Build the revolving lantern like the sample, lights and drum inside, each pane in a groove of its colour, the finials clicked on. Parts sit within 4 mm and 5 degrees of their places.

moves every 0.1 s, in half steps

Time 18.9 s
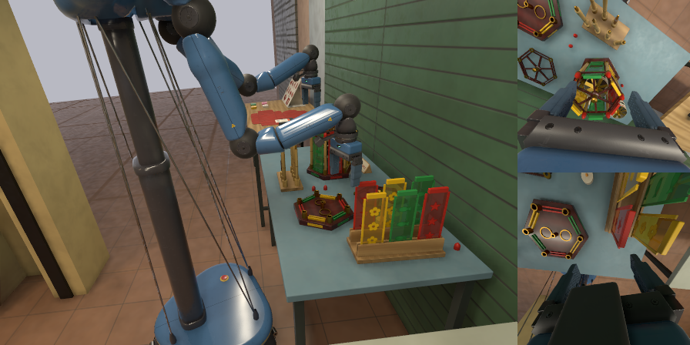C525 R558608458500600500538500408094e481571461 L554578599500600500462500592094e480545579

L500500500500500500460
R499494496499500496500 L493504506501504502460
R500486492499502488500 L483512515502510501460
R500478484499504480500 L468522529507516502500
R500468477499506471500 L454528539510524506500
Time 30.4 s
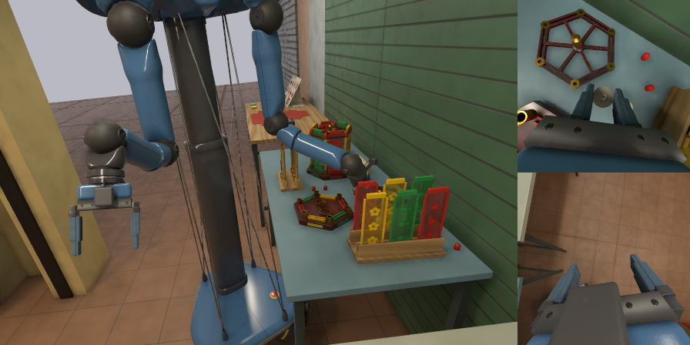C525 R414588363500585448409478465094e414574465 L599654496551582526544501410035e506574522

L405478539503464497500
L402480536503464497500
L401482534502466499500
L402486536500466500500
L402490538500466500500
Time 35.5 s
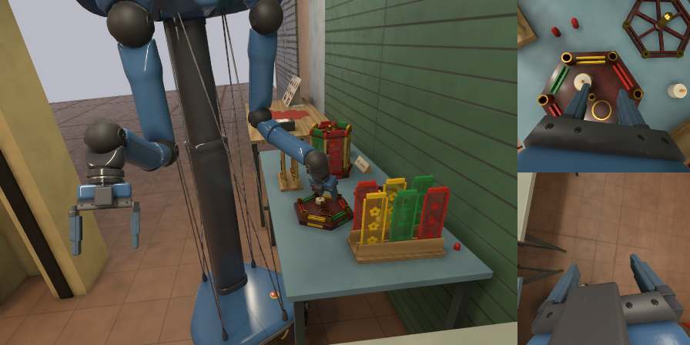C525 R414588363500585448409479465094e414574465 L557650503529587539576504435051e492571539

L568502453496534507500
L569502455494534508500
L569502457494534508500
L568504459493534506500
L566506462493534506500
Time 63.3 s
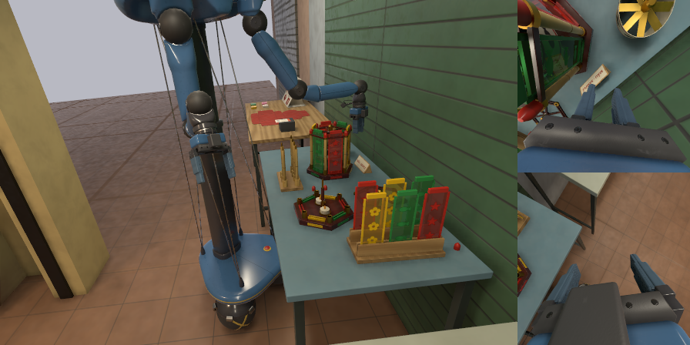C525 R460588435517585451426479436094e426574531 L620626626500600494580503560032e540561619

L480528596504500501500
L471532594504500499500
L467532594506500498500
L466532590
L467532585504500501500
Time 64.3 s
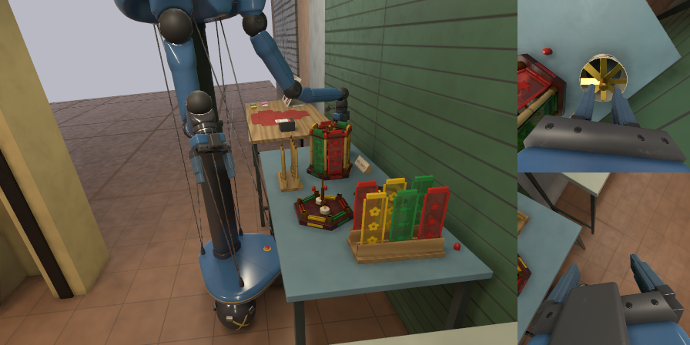C525 R460588435517585451426479436094e426574531 L607639663500600499580500560032e535562632

hold
hold
hold
hold
L501516498
L501532498500498500500
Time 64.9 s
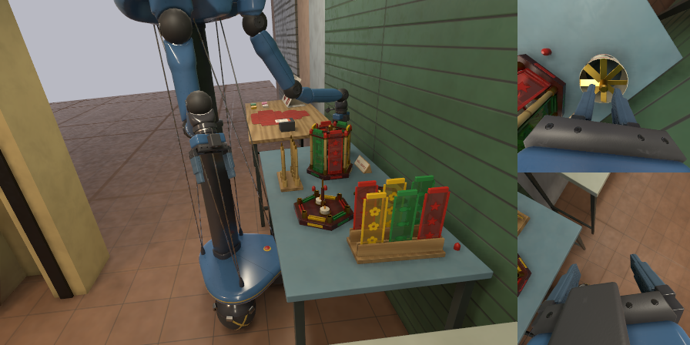C525 R460588435517585451426479436094e426574531 L607641663500600500580500561032e535562632

L501538498
L500540500
L500534500
L500524500
L500512500
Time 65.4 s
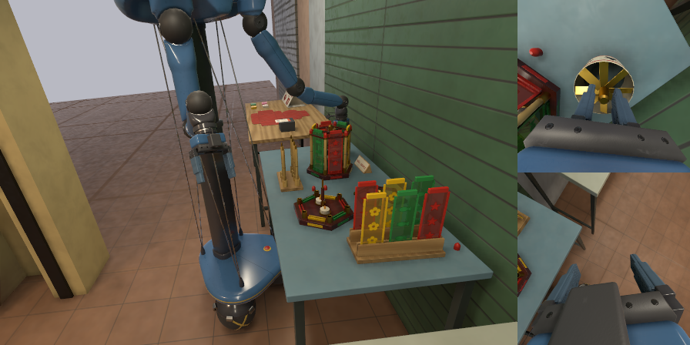C525 R460588435517585451426479436094e426574531 L607650662500600500579500561032e539560634

hold
hold
L500500500501500502480
L500500500
hold
hold
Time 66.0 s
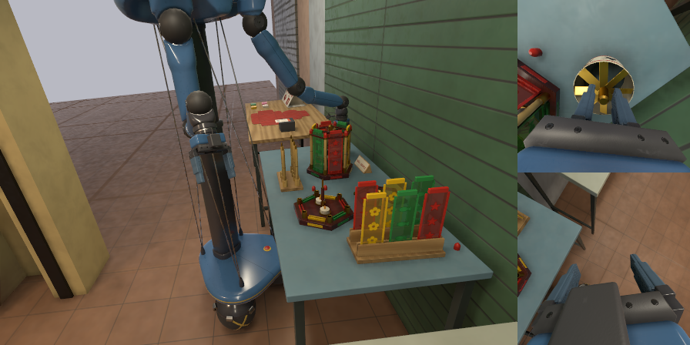C525 R460588435517585451426479436094e426574531 L607650662500600500579500561032e540559634

hold
hold
hold
hold
L500480500
L503460495
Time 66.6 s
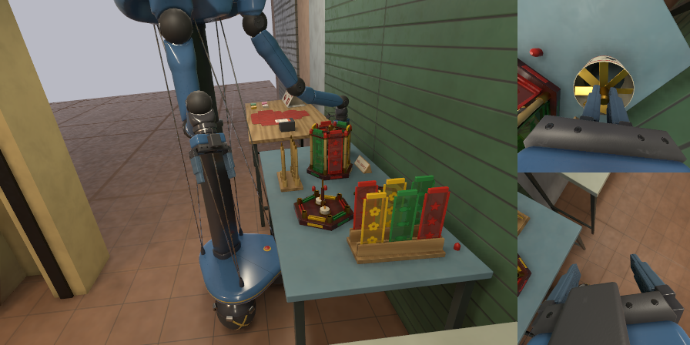C525 R460588435517585451426478436094e426574531 L607649662500600500579500561017e539560634

L516448475499500496500
L530444451500500494500
L539450430501500496500
L546460416499500496500
L546466409
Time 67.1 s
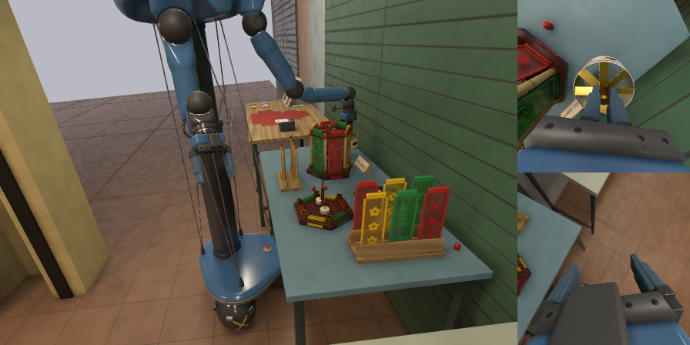C525 R460588435517585451426479437094e426574531 L615635648504600500579497561017e538562627

L542468406499502496500
L537468404
L530468403497500497500
L524470401497500497500
L515472399
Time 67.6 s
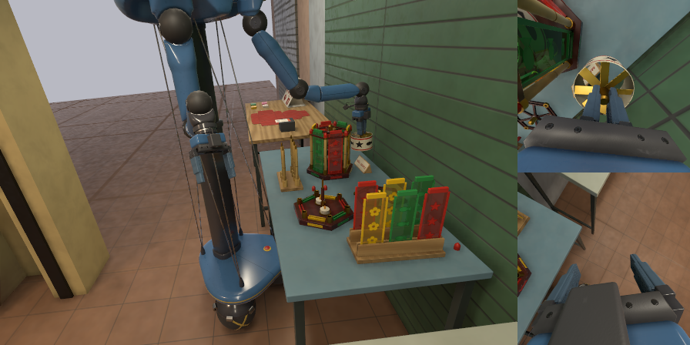C525 R460588435517585451426478437094e426574531 L625627621506600499579495561017e542560617

L508472399499500498500
L500474399499502498500
L486478398
L476480399
L464480402
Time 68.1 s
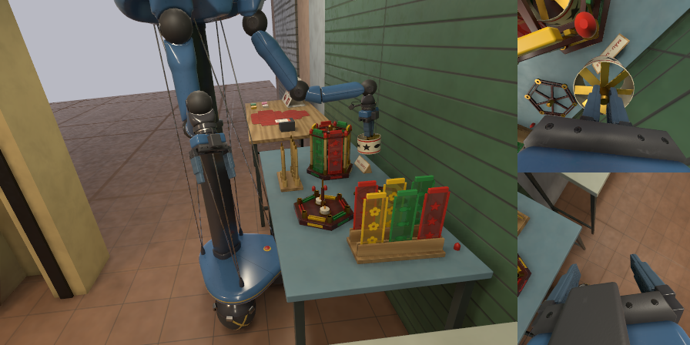C525 R460588435517585451426478437094e426574531 L623620592508600499580494560017e540561607

L453482407
L444482411498502501500
L438484415499502502500
L435484418
L434482420501502504500
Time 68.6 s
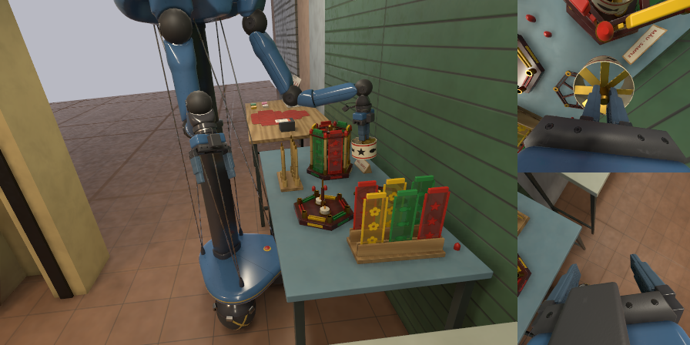C525 R460588435517585451426478437094e426574531 L608615567507600499580495559017e530565599

L432482423
L430482423
L428482422499502502500
L428482422499502504500
L428480424
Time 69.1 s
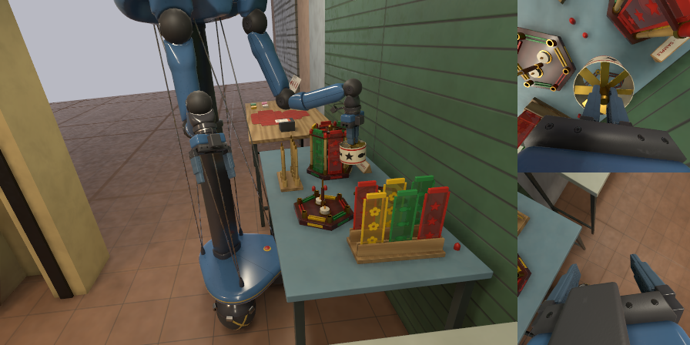C525 R460588435517585451426478437094e426574531 L588610545505600499581497558017e523567593

L430480423499500502500
L430484421499502502500
L430484421
L428486424501502504500
L426486424
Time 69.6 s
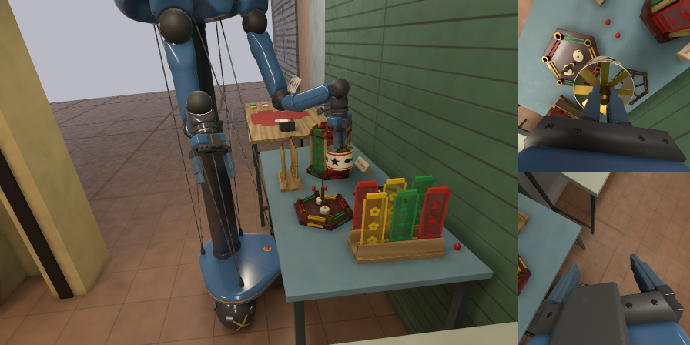C525 R460588435517585451426478437094e426574531 L570606526503600499582498557017e518565585

L426488424
L427492428499502502500
L437494440501502502500
L450502453
L473520474501500502500
